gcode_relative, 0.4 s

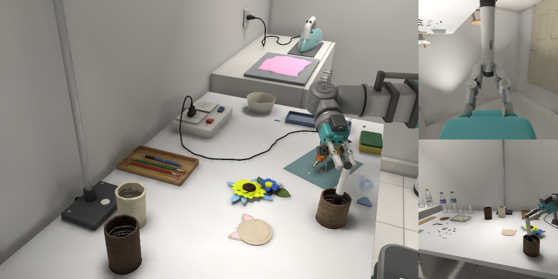R 478 331 170, -46 80 -39, -87 -50 0, 15. Camera 476 1090 612, 34 -80 -49, -91 -40 2

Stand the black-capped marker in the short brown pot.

G91 G1 X-8.6 Y14.3 Z-27.1 A-8.2 B-4.5 C0.4 S0.1
